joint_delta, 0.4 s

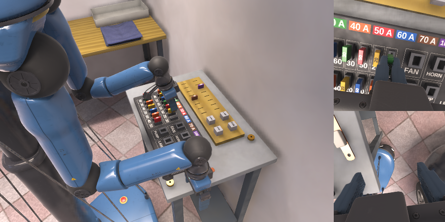R joints 14 -9 117 0 -107 -14, 363 -284 67, 0 0 -100, 0 -100 0, 94. L joints -21 -3 115 -4 -101 19, 432 100 99, 21 0 -98, 0 -100 0, 8. Torso joints 790. Base. Camera 188 -635 806, 20 70 -69, 94 -34 -7

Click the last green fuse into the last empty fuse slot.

L488490483500526514492
